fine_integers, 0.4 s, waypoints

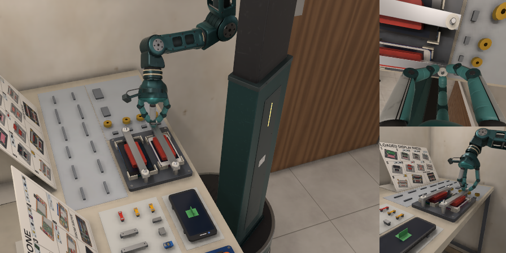R 112 262 63, 0 0 -100, 60 -80 0, 18, tips 0 -17 152, 15 8 152, -16 9 152. Base. Camera -661 1200 1030, 43 -64 -63, -82 -58 3
11215,26160,6312,-29781,-9999,37,1819,0,-1718,15233,1451,838,15240,-1581,913,15224,0,0,0

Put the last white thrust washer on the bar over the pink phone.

11196,26146,6273,-29785,-10001,55,2110,0,-1833,15229,1553,839,15239,-1684,965,15227,28,-6,2
